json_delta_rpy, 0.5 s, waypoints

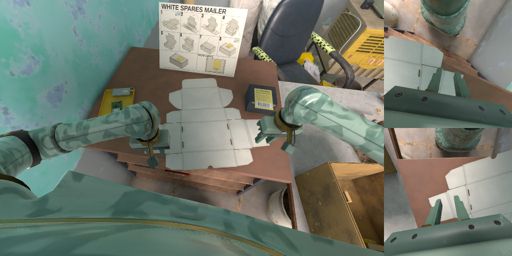R 419 -170 108, 3 10 -99, -25 96 9, 30. L 294 187 83, 0 0 -100, -29 96 0, 30. Base. Head 13 59. Camera 114 16 612, 50 12 -86, 23 -97 0

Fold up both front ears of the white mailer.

{"right": {"position": {"x": -5.0, "y": -19.7, "z": 3.5}, "rotation": {"roll": -5.7, "pitch": 2.0, "yaw": 1.6}}, "left": {"position": {"x": -0.2, "y": 0.4, "z": -0.1}, "rotation": {"roll": -0.3, "pitch": -0.2, "yaw": -0.6}, "grip": 0.26}, "base": {"forward": 0.0, "left": 0.1, "turn_left": 0.0}, "head": {"pan": -0.4, "tilt": -0.3}}
